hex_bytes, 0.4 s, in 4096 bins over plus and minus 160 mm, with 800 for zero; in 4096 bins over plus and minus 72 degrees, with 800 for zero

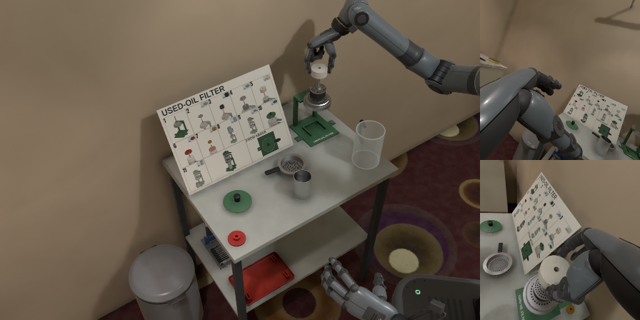R 204 975 1367, -4 96 -29, -98 2 18, 29, tips 17 14 124, 26 74 125, 6 45 64, -14 43 56. L 202 987 604, -8 31 95, 93 38 -4, 96, tips 17 13 122, 29 -106 123, 6 -107 125, -18 -107 121. Base. Camera 1978, -4 71 70, 100 6 0

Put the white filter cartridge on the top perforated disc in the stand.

7A67FC910800800800DA581080B8018007F47FF800800800800800800800800800800800800000800800800800800800800800800800800800800800800
